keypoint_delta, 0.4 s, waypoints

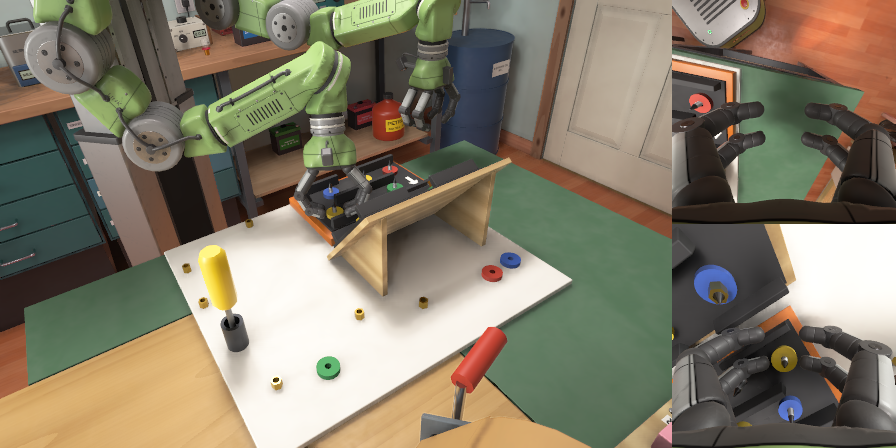R -38 483 694, 0 95 -31, -100 0 -2, 34, tips 18 -27 130, 18 23 130, -18 25 130, -18 -25 130. L 173 435 951, 0 100 0, 75 0 66, 39, tips 18 28 131, 18 -28 131, -18 -28 131, -18 28 131. Base. Camera 529, -4 59 81, 100 7 0

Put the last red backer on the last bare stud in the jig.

R513452489510500501490500501t500497501i500506501m500505500r500495500 L500500500497500497504500503t500500500i500500500m500500500r500501500 B500500500
